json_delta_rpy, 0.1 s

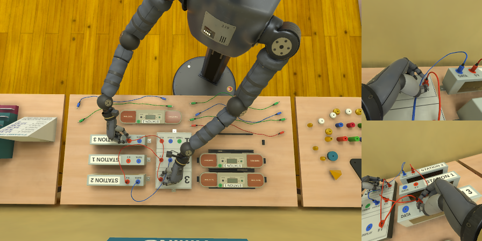R 659 -166 127, 0 71 -70, 100 -1 -1, 0, tips 15 36 123, 16 58 125, 7 45 62, -10 43 56, -22 42 50. L 740 99 73, 56 -45 -70, -75 -64 -19, 12, tips 15 -27 124, 16 -65 126, 7 -44 72, -10 -40 66, -21 -39 60. Base. Camera 588 114 1261, -13 -8 -99, -51 86 0

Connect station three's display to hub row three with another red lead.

{"left": {"position": {"x": -2.2, "y": -4.5, "z": 18.4}, "rotation": {"roll": -1.1, "pitch": 0.0, "yaw": -0.4}, "middle": {"middle_x": 0.0, "middle_y": -0.1, "middle_z": 1.8}}}
